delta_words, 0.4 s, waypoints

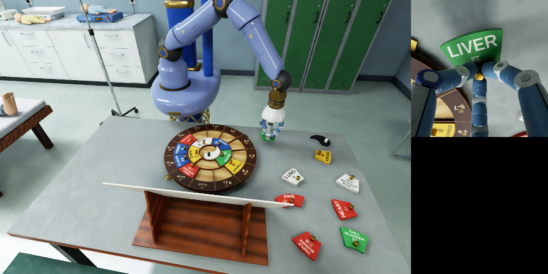R 254 598 697, 0 100 0, 57 0 -82, 7, tips 0 -12 146, 10 6 146, -10 6 146. Base. Camera 659, -2 65 76, 100 3 0

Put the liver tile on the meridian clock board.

R left 86 up 16 away 13 cw 14 tipleft 1 close 7t500508496i490494494m510494494 B500500500
